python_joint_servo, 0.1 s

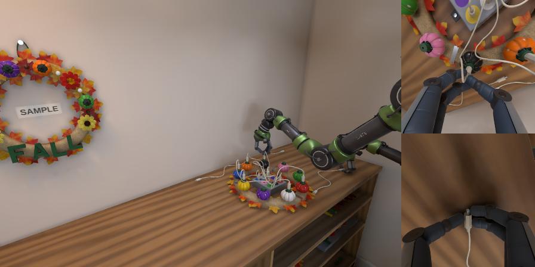R joints -4 -17 123 -20 -68 -150, 417 -236 -1, 4 -1 -100, -91 42 -4, 10, tips 0 -15 129, 12 12 130, -12 13 130. L joints -7 34 82 -22 -92 -128, 682 165 126, -2 -20 -98, 66 74 -16, 0, tips 0 4 143, 12 -10 147, -12 1 143. Torso joints 613. Base. Camera -89 1071 630, 81 -50 -31, -53 -85 -3
right.servo_j([-0.066, -0.300, 2.139, -0.351, -1.187, -2.622])
right.gripper.move(0.010)
right.move_thumb(0.000, -0.015, 0.129)
right.move_index(0.012, 0.012, 0.130)
right.move_middle(-0.012, 0.013, 0.130)
left.servo_j([-0.114, 0.587, 1.428, -0.377, -1.608, -2.228])
left.gripper.move(0.000)
left.move_thumb(0.000, 0.004, 0.143)
left.move_index(0.012, -0.010, 0.147)
left.move_middle(-0.012, 0.001, 0.143)
torso.move(0.613)
base.move(0.000, 0.000, 0.000)

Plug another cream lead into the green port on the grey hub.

right.servo_j([-0.065, -0.296, 2.130, -0.349, -1.189, -2.623])
right.gripper.move(0.007)
right.move_thumb(0.000, -0.016, 0.130)
right.move_index(0.012, 0.007, 0.130)
right.move_middle(-0.012, 0.013, 0.131)
left.servo_j([-0.114, 0.585, 1.415, -0.376, -1.598, -2.225])
left.move_thumb(0.000, -0.017, 0.130)
left.move_index(0.012, 0.013, 0.136)
left.move_middle(-0.012, 0.013, 0.137)
torso.move(0.612)
